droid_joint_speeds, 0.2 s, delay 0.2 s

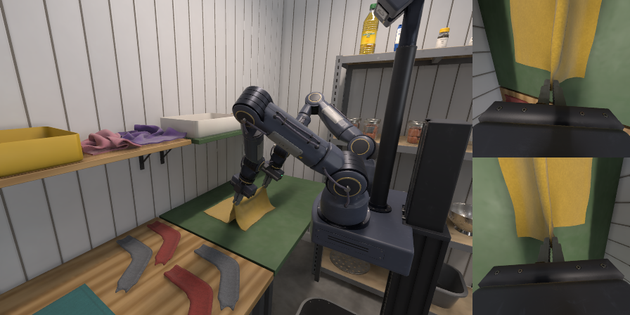R joints 8 51 29 115 -100 45 8, 481 -100 125, 40 -2 -92, 92 -4 40, 4. L joints 16 47 28 116 -100 37 -5, 493 149 125, 39 -2 -92, -92 4 -40, 6. Torso joints 590. Base. Camera -37 904 585, 56 -79 -27, -82 -58 1

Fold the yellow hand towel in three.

[-0.07, -0.11, 0.00, 0.00, -0.28, 0.10, 0.21, 1.00, 0.03, -0.11, 0.08, 0.01, -0.40, -0.01, 0.31, 0.94, -0.001, 0.000, 0.000, 0.00]
